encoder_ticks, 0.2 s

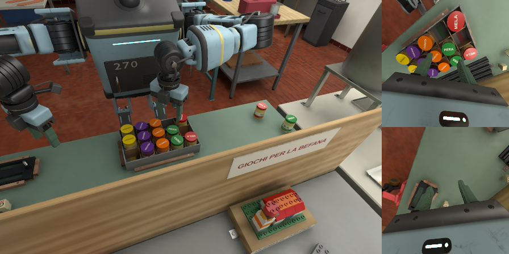R joints 134 69 -102 121 -80 93 -83, 409 -328 156, 1 0 -100, 70 71 0, 61. L joints 130 23 -98 112 103 -82 43, 404 46 148, 1 -1 -100, 71 71 0, 61. Torso joints 434. Base. Camera 917 -95 631, -64 28 -72, 35 94 6
3573,2830,893,3430,1136,3101,1101,61,3530,2306,935,3327,3225,1111,2535,61,434,0,0,2048

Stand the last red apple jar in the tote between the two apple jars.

3575,2830,895,3430,1137,3104,1103,61,3541,2417,924,3396,3221,1099,2492,61,432,0,0,2048
